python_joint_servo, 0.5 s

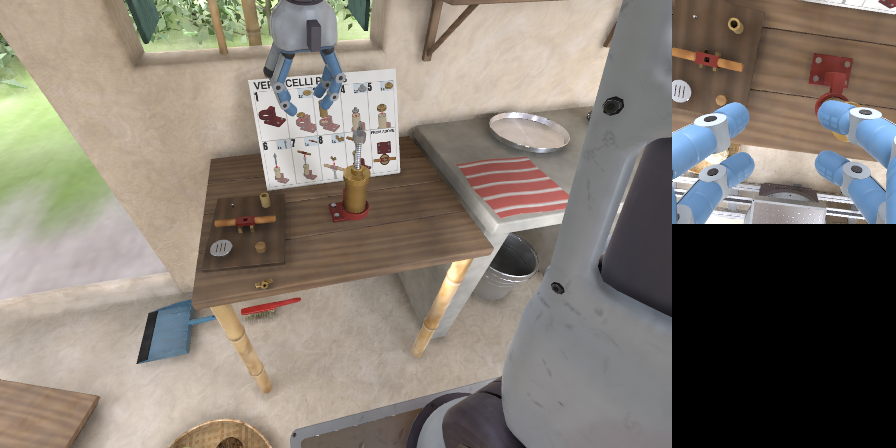R joints -13 11 99 -1 59 94, 823 115 351, 20 3 -98, 16 -99 0, 42, tips 19 -29 146, 18 29 147, -18 29 147, -18 -29 147. Torso joints 356. Camera 309 173 568, 68 -15 -72, -21 -98 0
arm.servo_j([-0.224, 0.185, 1.726, -0.020, 1.033, 1.644])
arm.gripper.move(0.042)
arm.move_thumb(0.019, -0.029, 0.146)
arm.move_index(0.018, 0.029, 0.147)
arm.move_middle(-0.018, 0.029, 0.147)
arm.move_ring(-0.018, -0.029, 0.147)
torso.move(0.356)

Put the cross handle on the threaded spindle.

arm.servo_j([-0.239, 0.280, 1.913, 0.443, 0.592, 0.685])
arm.move_ring(-0.018, -0.028, 0.147)
